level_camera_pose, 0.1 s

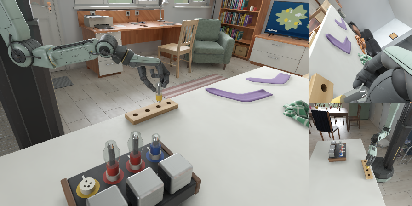R 31 351 762, 44 88 -18, 87 -36 33, 23, tips 20 34 148, 30 75 150, 8 77 150, -13 51 67. Camera 479, 2 50 87, 100 -4 0
R508588440544588482587464533023t500500500i500500500m500500500r500500500

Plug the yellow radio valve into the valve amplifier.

R505584433543588481588464532009t502520494i500491497m500491497
